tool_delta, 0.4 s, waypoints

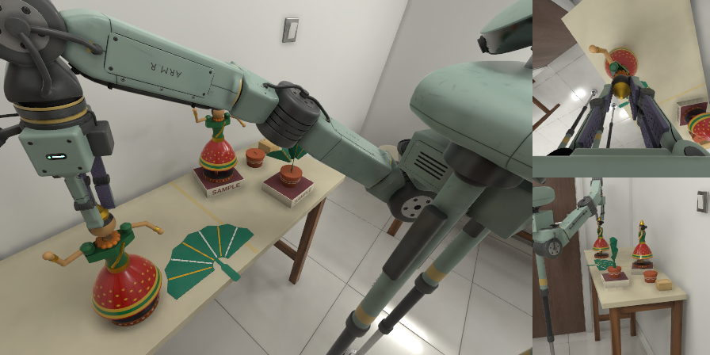R -229 295 277, -1 100 0, -32 0 95, 27. Base. Camera 1377, 6 60 80, 99 -11 0

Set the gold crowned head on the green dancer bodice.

R500500514500500500493
